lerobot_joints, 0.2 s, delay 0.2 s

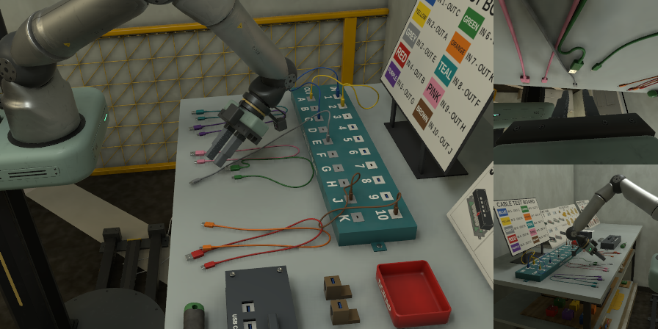R joints 29 57 39 103 -44 90 8, 404 -84 45, -67 -36 -65, 47 -88 0, 26. Torso joints 565. Camera 432 -1041 656, 3 83 -55, 100 -7 -5
{"j1.pos": 29.3, "j2.pos": 56.8, "j3.pos": 38.7, "j4.pos": 103.0, "j5.pos": -44.3, "j6.pos": 89.7, "j7.pos": 8.1, "grip.pos": 23, "t1.pos": 565.0}

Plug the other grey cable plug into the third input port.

{"j1.pos": 29.3, "j2.pos": 58.3, "j3.pos": 35.9, "j4.pos": 106.2, "j5.pos": -45.5, "j6.pos": 89.3, "j7.pos": 9.1, "grip.pos": 21, "t1.pos": 565.0}
